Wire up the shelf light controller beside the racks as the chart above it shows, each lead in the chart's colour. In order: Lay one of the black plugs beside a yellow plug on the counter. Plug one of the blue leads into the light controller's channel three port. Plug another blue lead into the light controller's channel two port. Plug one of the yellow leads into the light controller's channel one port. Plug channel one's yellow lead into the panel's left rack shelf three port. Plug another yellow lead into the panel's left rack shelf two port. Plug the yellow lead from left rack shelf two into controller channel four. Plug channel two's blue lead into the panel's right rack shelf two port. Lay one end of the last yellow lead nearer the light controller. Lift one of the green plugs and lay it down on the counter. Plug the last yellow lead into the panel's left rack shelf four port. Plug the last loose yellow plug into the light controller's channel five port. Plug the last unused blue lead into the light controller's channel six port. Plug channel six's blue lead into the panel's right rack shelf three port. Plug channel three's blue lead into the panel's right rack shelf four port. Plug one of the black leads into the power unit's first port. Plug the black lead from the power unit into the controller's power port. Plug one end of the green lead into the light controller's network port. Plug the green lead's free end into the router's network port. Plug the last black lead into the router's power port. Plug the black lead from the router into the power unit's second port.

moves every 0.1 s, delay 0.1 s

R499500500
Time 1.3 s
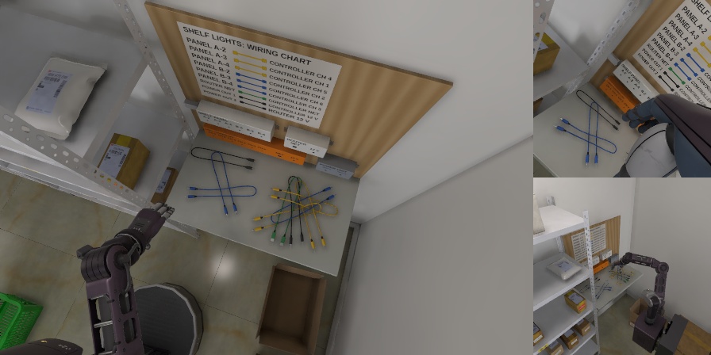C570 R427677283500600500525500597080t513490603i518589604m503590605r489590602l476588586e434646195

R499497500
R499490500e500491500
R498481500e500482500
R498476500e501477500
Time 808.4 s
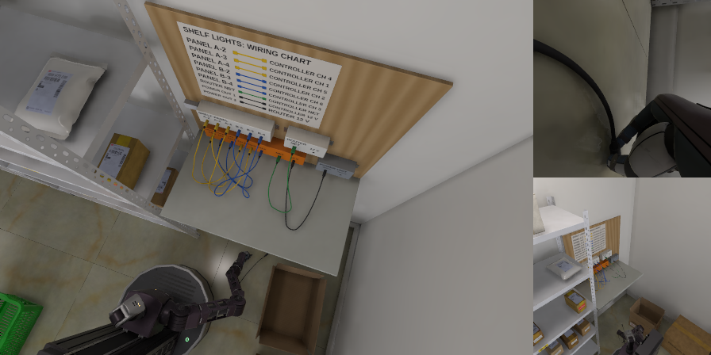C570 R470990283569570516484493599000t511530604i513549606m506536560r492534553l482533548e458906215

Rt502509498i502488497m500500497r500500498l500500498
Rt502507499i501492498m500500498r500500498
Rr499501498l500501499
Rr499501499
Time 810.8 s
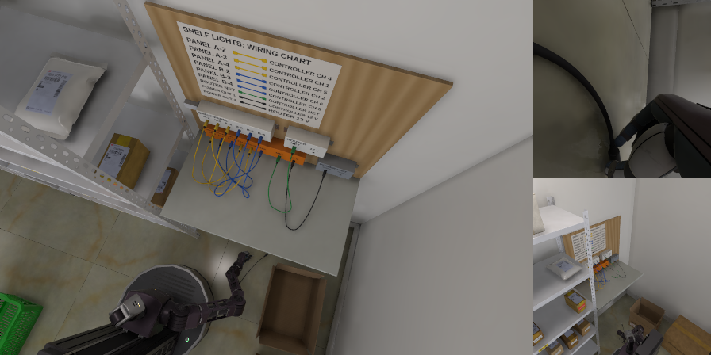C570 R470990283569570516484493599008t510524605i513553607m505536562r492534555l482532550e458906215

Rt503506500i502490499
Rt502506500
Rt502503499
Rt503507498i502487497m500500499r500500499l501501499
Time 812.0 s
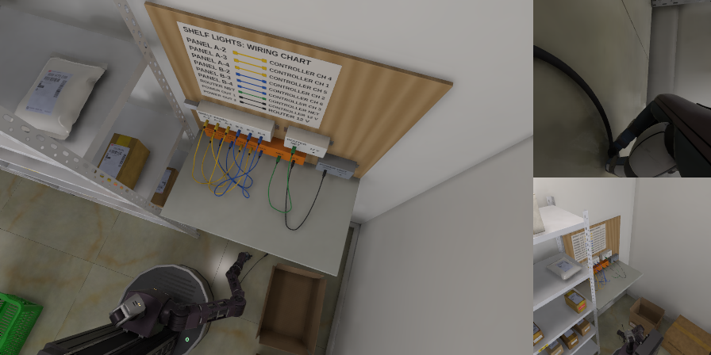C570 R470990283569571515484494599002t510526605i514545606m505536557r492534551l482533546e458905215

Rr499501499
R500499500m500500501r499501500
R500496500
R500493500e504494501
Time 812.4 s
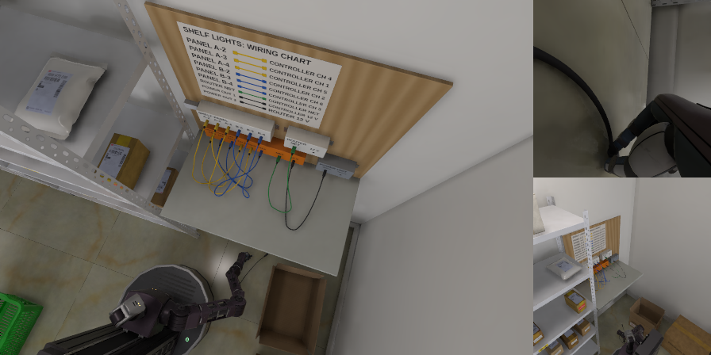C570 R470989283569571515484494599003t511526605i513546606m505537556r492534550l482534545e459905215

R500491501
R500491501
R501494500
hold
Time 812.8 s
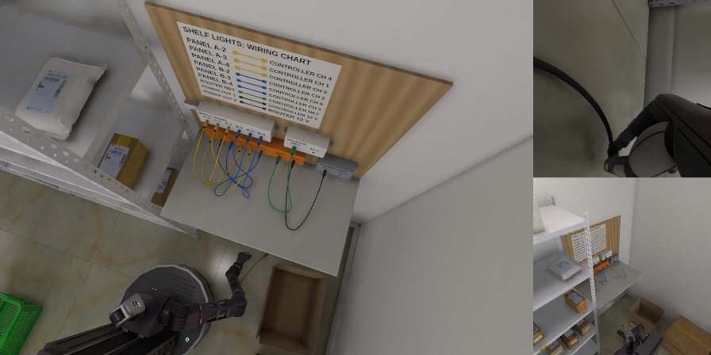C570 R470987283569571515484494599002t512526605i513546606m505537556r491534550l482534545e460903215

R500499500
hold
hold
R500491500t501512497
R500480500
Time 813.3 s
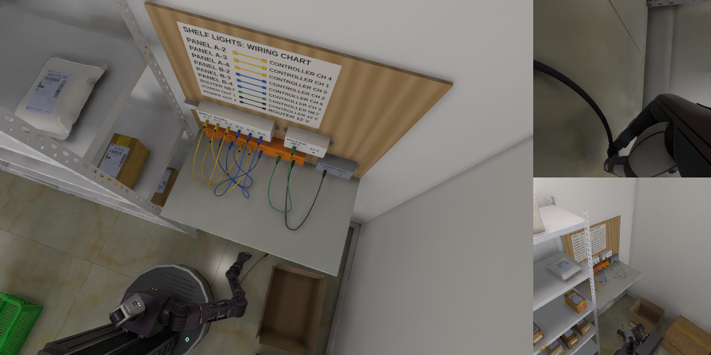C570 R470986283569571515484494599002t512526605i513546606m505537556r491534550l482534545e461902214

R500467499500499496500
R501460497500498492500
R505456494499497489500t501512496i501491497m500500499r500501499
R509457490499496487500t502514496i502489497l500501499
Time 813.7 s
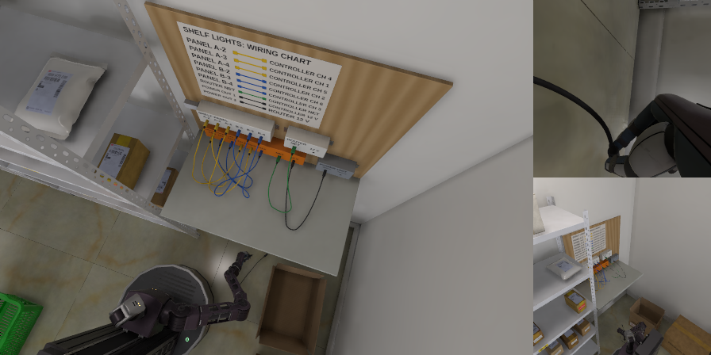C570 R471972282573566516482495598002t511527605i513546606m505537556r491534550l482534545e465896211

R512460485499496486500t502515495i502487496m500501498r500501498
R514461481500496485500t502515495i502485495l500501498
R516463479500497486500t502516495i503483494m500501498r500501498
R518465478501497486500t503517494i503482493
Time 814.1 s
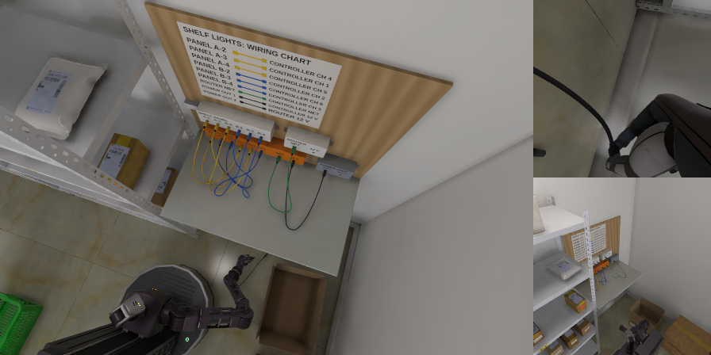C570 R476956276584551520477500597001t510528605i513547606m505538554r491535548l482535544e469887203

R519466477501497486500
R519466476501497485500i500484493m500500499
R519466477501498485500t506516495
R519467478501498486500
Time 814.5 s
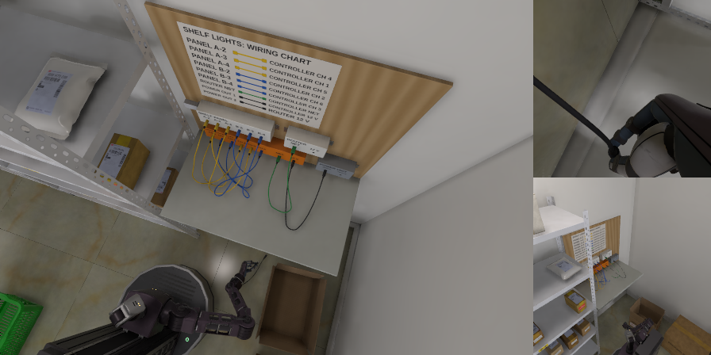C570 R483941267591534524473505596000t508530604i519545606m505538553r492536547l482535543e471876194

R515473482501498489500t508515495i497485494
R511481487501499492500t509513496i496486494
R505490493t508508498i495489496
R502496498500500498500t508507498i498489496m500500501
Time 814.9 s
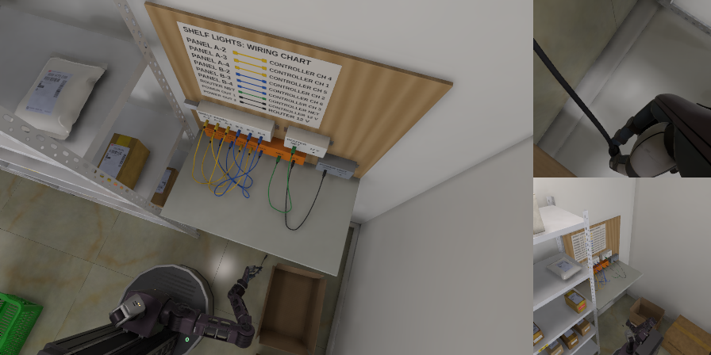C570 R489931260594521526472507596001t509529604i514547607m505538553r492536547l482535543e471867187

Rt505509498i502490497m500499502r500499501l500500501
Rt501510497
R500500500r500499502
hold
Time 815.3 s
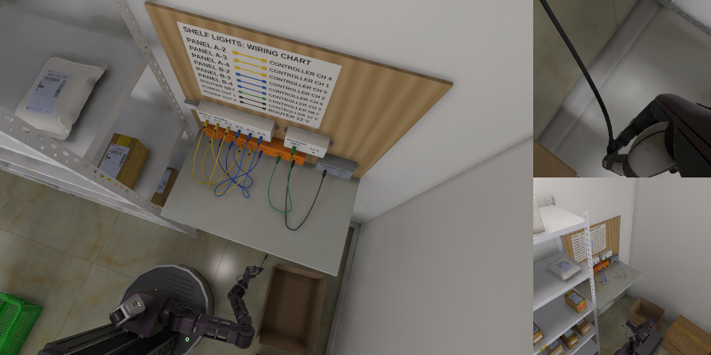C570 R489931260594520526472508596002t514527605i514547607m505537554r492535548l481535544e471866187

hold
hold
hold
Rt499510497m500500501l501499501
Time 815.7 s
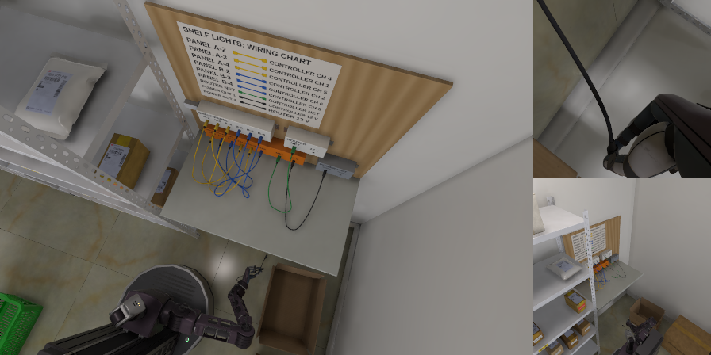C570 R489931260594520526472508596002t514528605i514547607m505537555r492535549l481535544e471866187

hold
hold
hold
hold
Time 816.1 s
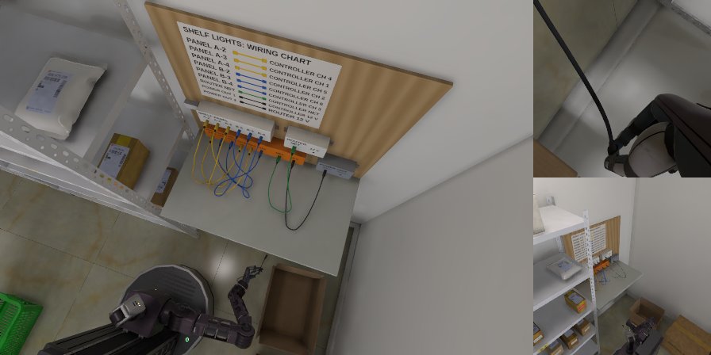C570 R489931260594520526472508596002t512528605i514548607m505537555r492535549l482534545e471866187

hold
R499497500
R500493500e500493500
R500489500e500489501
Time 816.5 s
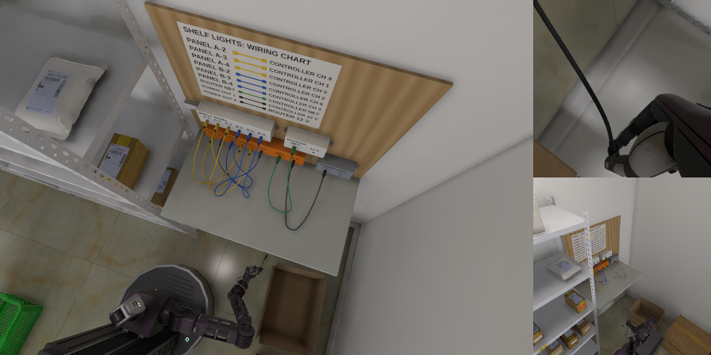C570 R489930260594520526472508596002t512528605i514548607m505537555r492535549l482534545e471866187

R500486500e500485501
R499483500e500483500
R500479500e500480500
R500476500e500477500
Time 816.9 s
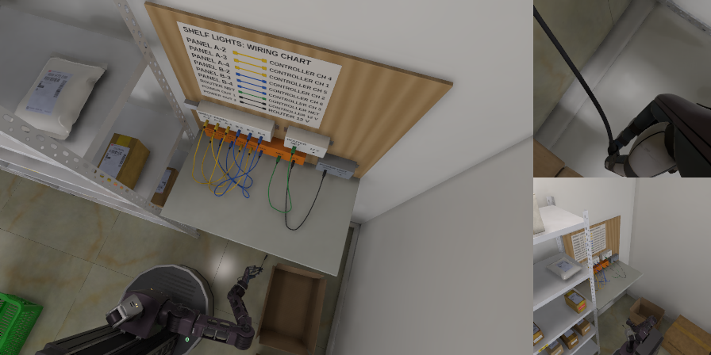C570 R489924260594520526472508596002t512528605i514548607m505537555r492535549l482534545e471861187

R500474500t499510497e500474500
R499471501e500472499
R500469501e500471498
R500471500e500473498
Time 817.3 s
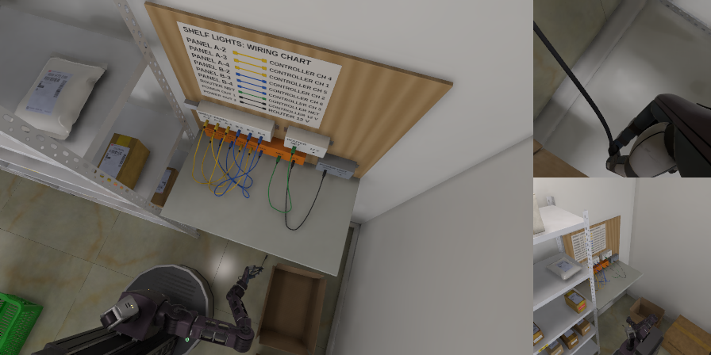C570 R489913260594520526472508596001t510528605i514548607m505537555r492535549l482534545e471851186

R500475500e500476499
R499479500e500479500
R499478500t503510498e500479500
R499479500e500479500
